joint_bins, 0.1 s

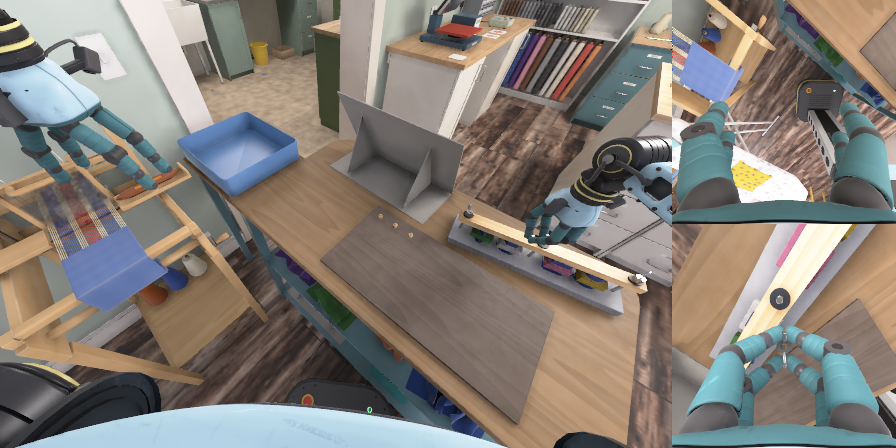R joints 72 68 -71 82 -96 92 3, 499 -439 126, 0 1 -100, -98 -17 0, 0, tips 19 -6 130, 19 7 131, -19 7 131, -19 -6 131. L joints 154 76 -121 110 115 -114 125, 363 359 363, 0 0 -100, 0 -100 0, 112, tips 19 66 131, 19 -66 131, -19 -66 131, -19 66 131. Torso joints 704. Base. Camera 128 8 578, 62 7 -78, 11 -99 0

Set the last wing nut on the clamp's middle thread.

128 128 128 128 128 128 128 0 128 128 128 128 128 128 128 128 128 128 128 128 128 128 128 128 128 128 128 255 128 128 128 128 128 128 128 128 128 128 128 128 128 128 128 128
